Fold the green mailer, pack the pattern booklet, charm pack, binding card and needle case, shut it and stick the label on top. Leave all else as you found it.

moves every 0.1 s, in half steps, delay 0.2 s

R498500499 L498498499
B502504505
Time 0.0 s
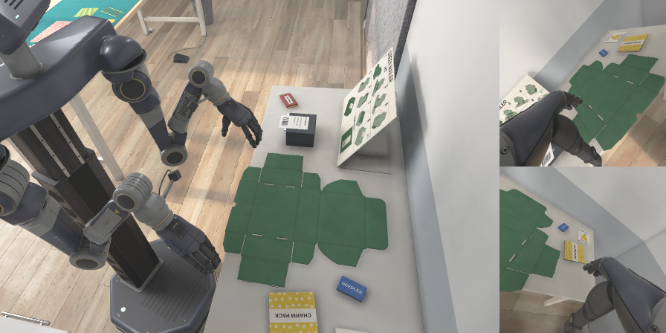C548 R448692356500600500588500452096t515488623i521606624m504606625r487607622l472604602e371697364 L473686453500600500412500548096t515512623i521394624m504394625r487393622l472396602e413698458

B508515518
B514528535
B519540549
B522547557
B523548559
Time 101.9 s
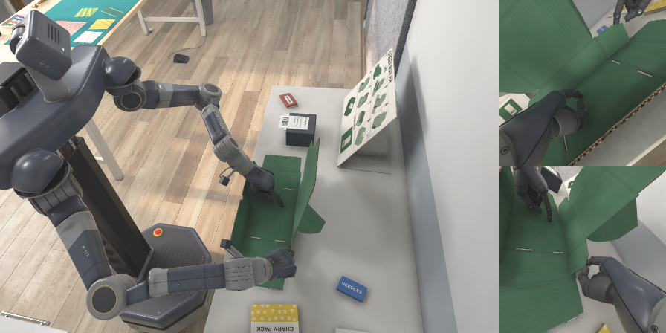C548 R498730359507600505578491562000t533578594i528611621m505540563r490537559l478538555e400688326 L490739431505600497406505533000t533422595i529385619m506460564r490463559l478463555e440690517

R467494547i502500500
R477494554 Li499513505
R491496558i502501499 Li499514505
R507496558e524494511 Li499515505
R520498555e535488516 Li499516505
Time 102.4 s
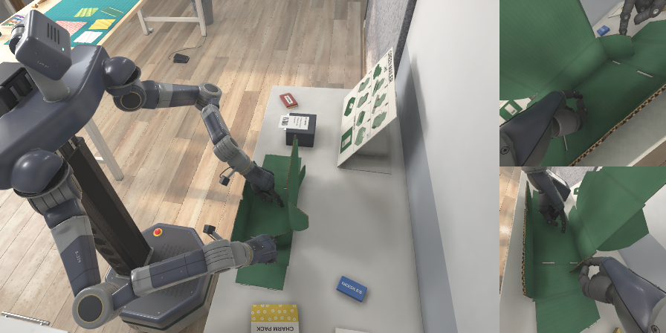C548 R487728370507600505578491562000t533578594i529609622m505540563r490537559l478538555e393691324 L490739430505600497406506533000t533422595i529386620m506460564r490463559l478463555e440690517

R529500547 Li499516505
R515500514 Li498517505
R484500460i500502499 Li498517505
R465498422500496500500 Li498518505
R464492412500490500500e452500471 Li497518506
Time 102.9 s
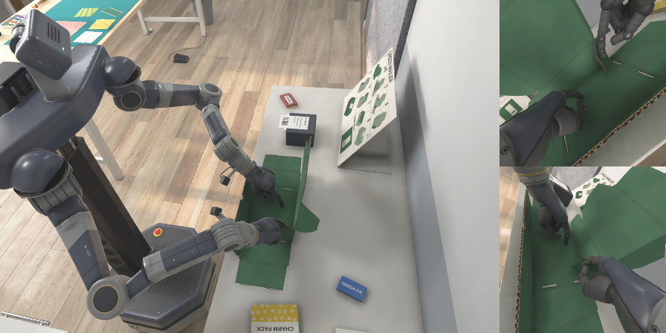C548 R490727381507600505578492562000t533578594i530609621m505540563r490537559l478538555e397690326 L491739431505600497406506533000t533422595i530387620m506460564r490463559l478463555e440690517

R461484415500482500500i499500501e458492472 Li497519506
R448476422500474500500i499499501e459492477
R433484441500476500500e449500480
R418502466499484502500e434514484 Li498519505
R408520488499492502500e421530493 Li498520505
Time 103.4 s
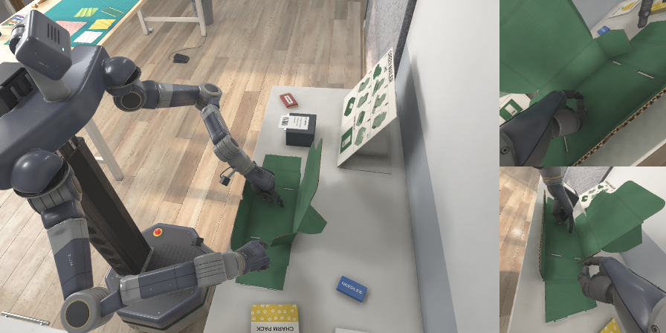C548 R478724358507600506567491574000t533578594i529610621m505540563r490537559l478538555e383690319 L491739430505600497406506533000t533422595i529388621m506460564r490463559l478463555e440690517

R404530503e412538505
R418534522e424536515 Li498521505
R443532543e450532518
R476522550 Li497521505
R513506543 Li497522506
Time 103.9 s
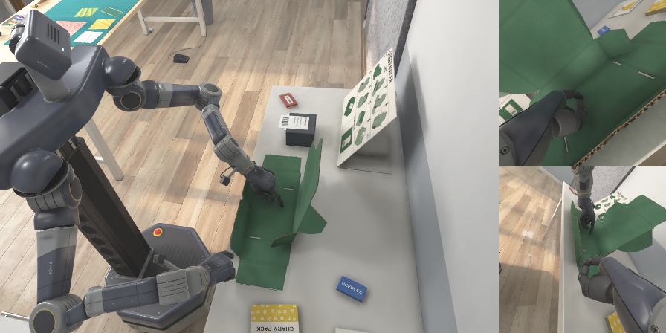C548 R454730358507600507563491577000t533578594i529610622m505540563r490537559l478538555e362699321 L491739430505600497406506533000t533422595i529388621m506460564r490463559l478463555e440690517

R540492529
R554484508 Li497523506
R559482503
R561482512e563474496
R557484526 Li497523505
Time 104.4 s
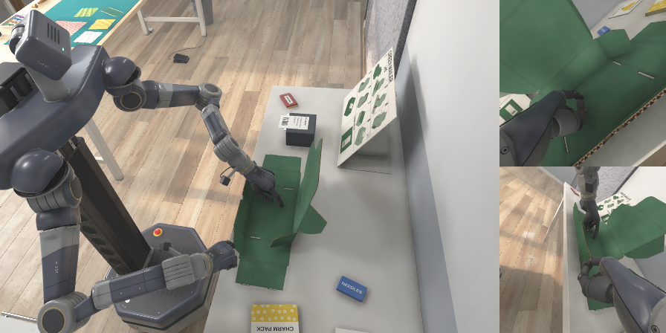C548 R461730365505600506563492577000t533578594i529609622m505540563r490537559l478538555e374697321 L491739430505600497406506533000t533422595i529389621m506460564r490463559l478463555e440690517

R550488538i500502499
R536492551
R523494560 Li497524505
R508496564i500503499e526496511
R492500562e514500508
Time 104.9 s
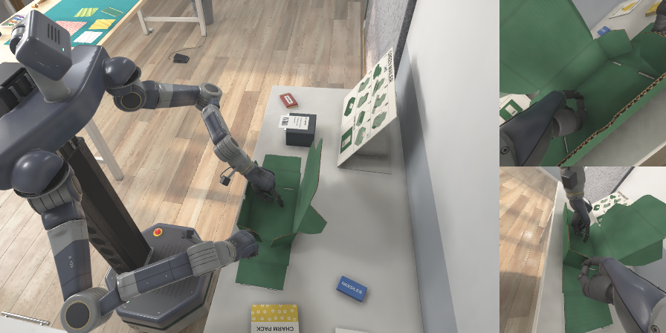C548 R474727375505600507563492577000t533578594i529608622m505540563r490537559l478538555e388693323 L491738430505600497406506533000t533422595i529389621m506460564r490463559l478463555e441690517

R490502522i500503499
R500502461
R503490428500502500500 L490518506i497524505
R494474430500508500500 L490508506
R493450450500518500500i500499500e480476476 L490490506
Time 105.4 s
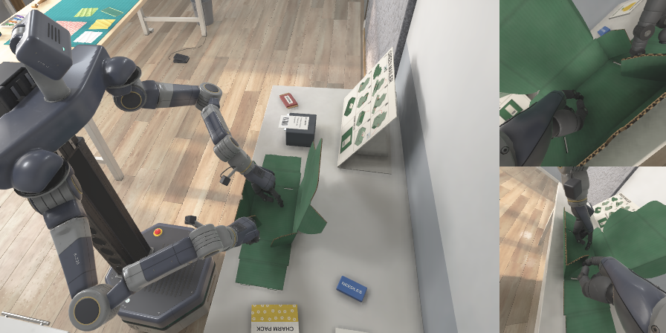C548 R474726378506600506564491577000t533578594i528611621m505540563r490537559l478538555e387693322 L491738430505600497406506533000t533422595i529390621m506460564r490463559l478463555e441690517

R500422475500528500500e496460476 L492468506
R508424500500534500500e510460484 L493444511504504507500i498511502
R509454521500536500500 L495420517503510503500i501489498
R509480537500536500500 L496410524501514502500i502480496e508450523
R509492546500536500500 L497406526499514502500i502483496e505448528
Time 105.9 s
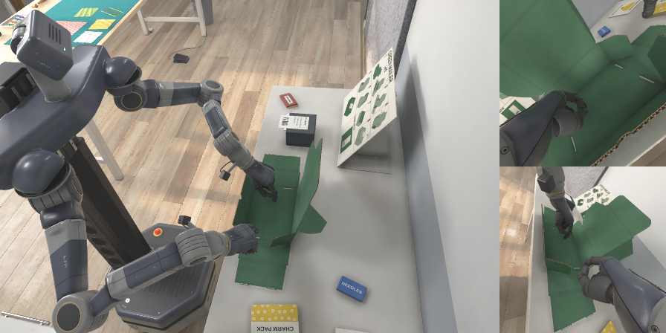C548 R475711369507600505580491560000t533578594i528610621m505540563r490537559l478538555e386686318 L490729432501600500406501535000t533422595i526412626m506460564r490463559l478463555e443683519

R507498537500528500500 L496426522500512500500i501490497
R501500519 L495466511i501496499
hold
R498500499500500500500
R498500499
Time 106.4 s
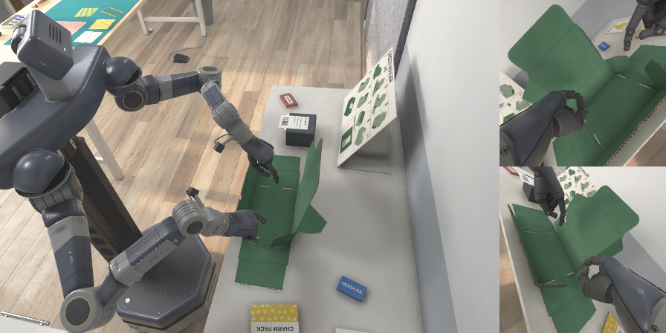C548 R477709378508600504591491540000t533578594i528610621m505540563r490537559l478538555e390685319 L489711437501600500410501544000t533422595i529391622m506460564r490463559l478463555e443675524

hold
hold
L499500502
hold
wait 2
R508504533499516502500 L515504537498518499500
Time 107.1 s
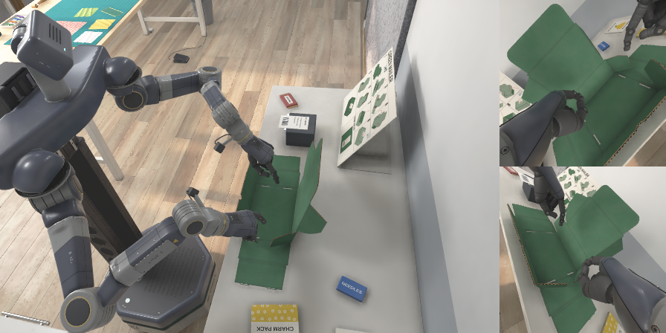C548 R477710377508600504591491540000t533578594i528610621m505540563r490537559l478538555e390685319 L489712437500600500410500544000t533422595i529390622m506460564r490463559l478463555e443675524

R517508567498532506500 L530506574497534497500
R522508582498538506500e581484544 L538508591497538497500e444508562
R522508580498538506500 L538508591497538497500e452506547
R522508574498536506500 L537506586495538497500e460512533
R519514567498536506500 L536506582495538495500
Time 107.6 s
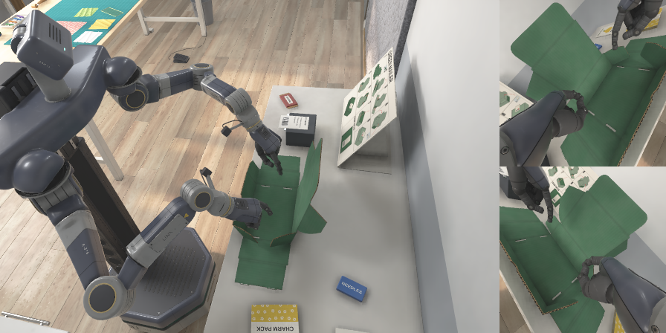C548 R482712393504600501599496515000t533578594i528610621m505540563r490537559l478538555e406682328 L497714455502600497425503567000t533422595i529390622m506460564r490463559l478463555e432677536

R511530551499526504500 L535504580497538495500
R506550531499514502500 L532504575497536497500
R501566511500506500500 L530504568497534495500
R498568501500502500500e488528505 L527506561499530496500
R497542497 L515502537501518498500
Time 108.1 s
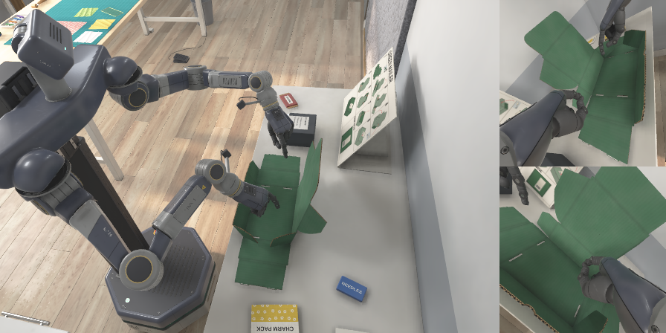C548 R485723405500600500600500494000t533578594i528610621m505540563r490537559l478538555e416685341 L507715476503600492453509588000t533422595i529390622m506460564r490463559l478463555e428681538

hold
hold
R498498499
hold
hold
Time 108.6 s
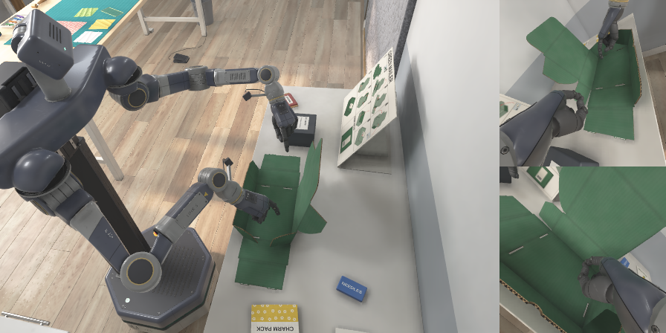C548 R485728405500600500600500494000t533578594i528610621m505540563r490537559l478538555e415687341 L509716481504600492460509591000t533422595i529390622m506460564r490463559l478463555e429681537

R499498498
L497498495
hold
hold
hold
R498524499 L498498499
